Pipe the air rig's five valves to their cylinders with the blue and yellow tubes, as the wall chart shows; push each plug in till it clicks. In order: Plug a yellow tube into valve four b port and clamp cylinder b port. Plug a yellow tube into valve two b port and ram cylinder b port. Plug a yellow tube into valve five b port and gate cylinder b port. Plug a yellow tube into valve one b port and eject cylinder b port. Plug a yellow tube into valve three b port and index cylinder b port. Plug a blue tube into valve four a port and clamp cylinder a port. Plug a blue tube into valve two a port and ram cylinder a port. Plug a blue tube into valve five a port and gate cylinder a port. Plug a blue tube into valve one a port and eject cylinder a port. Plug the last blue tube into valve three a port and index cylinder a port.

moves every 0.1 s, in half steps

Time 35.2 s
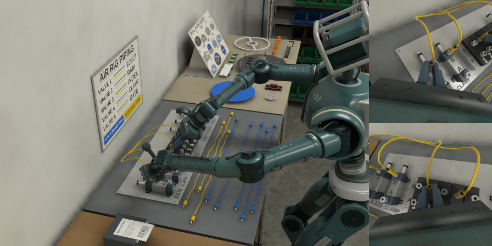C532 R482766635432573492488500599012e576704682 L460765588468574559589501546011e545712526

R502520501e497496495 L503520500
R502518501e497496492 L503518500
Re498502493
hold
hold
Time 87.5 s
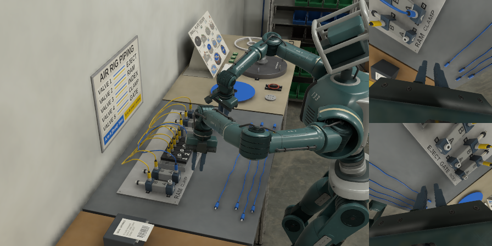C532 R540753675501595531431478569019e592684709 L506752578484596478599517499018e547687522

R554496541523482473500 L528496474466514497500
R553498540522482471500 L526498475466514497500e494482526
R553502543522482471500 L526500472466514497500
R556510545523482473500 L528508474466514497500
R560520546523484473500 L529520472466512497500
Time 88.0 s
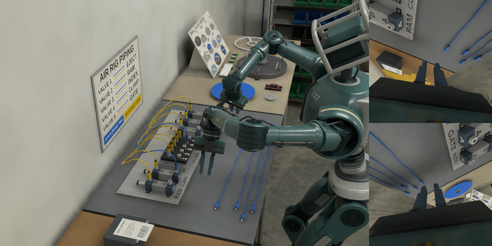C532 R555754686516584551416484552019e593682710 L513752571481585452598512482018e546684528

R563536549523484473500e503508508 L533536470466512497500
R566550552522482474500 L535548472466514497500
R567556554522482474500 L536556470467514495500
R562558551519486474500 L533558473470512495500
R548556539516490482500 L527556478477508499500
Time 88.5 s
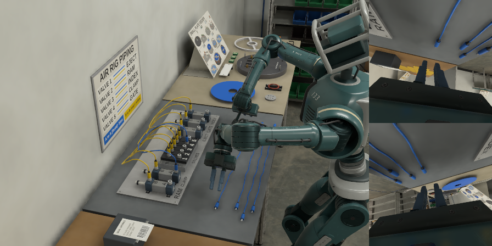C532 R572767699526568569407497537019e594688713 L522766563476568431595502469018e542689536

R533554526510492488500 L519552484484506500500
R518544513505494494500 L509544492491504498500
R507534504 L503534497
R502520501500500500500 L501520498500500500500
Le499498507
